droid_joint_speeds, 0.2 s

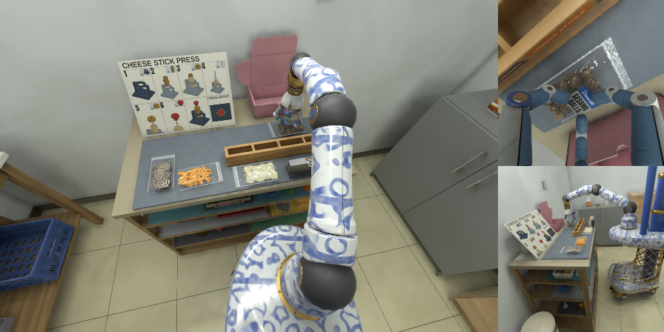R joints 5 54 12 52 -9 75 -36, 674 6 852, 0 1 -100, 76 65 0, 37, tips 0 -26 133, 22 13 132, -24 15 133. Torso joints 424. Base. Camera 12 154 1438, 58 2 -82, 4 -100 0

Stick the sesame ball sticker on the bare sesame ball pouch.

[0.00, -0.03, 0.00, 0.19, 0.00, -0.15, 0.03, 0.74, 0.000, 0.000, 0.000, 0.000, 0.000, 0.000, -0.005, 0.000, 0.000, 0.000, 0.000, 0.000, 0.00]
